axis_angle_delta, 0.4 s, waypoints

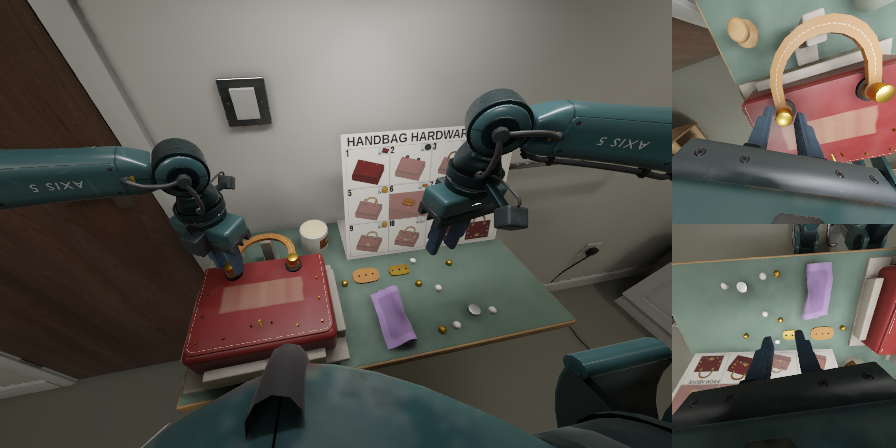R 353 -248 173, -1 0 -100, -18 98 0, 30. L 420 139 116, 0 0 -100, -49 -87 0, 30. Base. Head -10 43. Camera 111 -15 482, 72 -13 -68, -18 -98 0

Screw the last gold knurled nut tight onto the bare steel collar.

right position: 0.0 0.0 0.0
left position: 0.0 0.0 0.0; rotation: 0.00 0.00 1.00 52.2
base: 0.0 0.0 0.0
